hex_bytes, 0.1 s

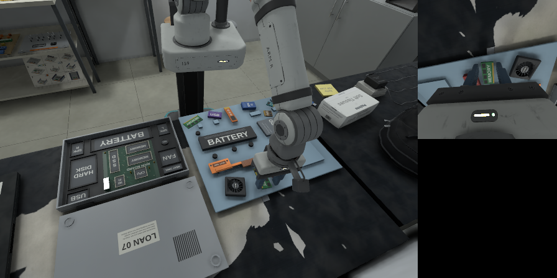R 178 502 278, 0 100 0, -97 0 -24, 40. Base. Camera 536, 3 76 65, 100 -3 0

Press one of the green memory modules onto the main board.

800801813800800800A2B800800800
